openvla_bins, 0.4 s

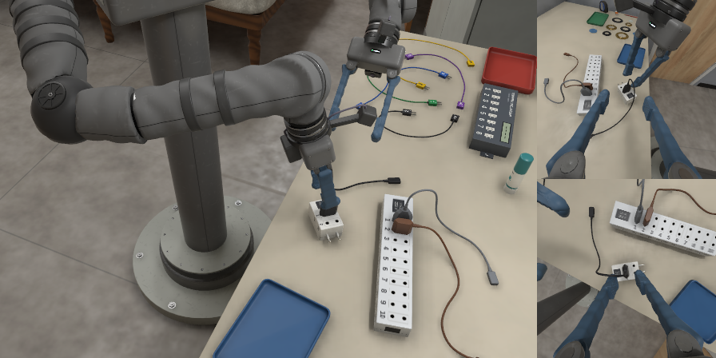R 100 20 882, 25 61 75, 26 70 -66, 34. L 158 -95 910, -30 95 -9, -93 -27 25, 67. Camera 762, 0 -68 -73

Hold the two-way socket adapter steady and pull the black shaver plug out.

134 143 146 128 128 128 69 128 128 128 128 128 128 138
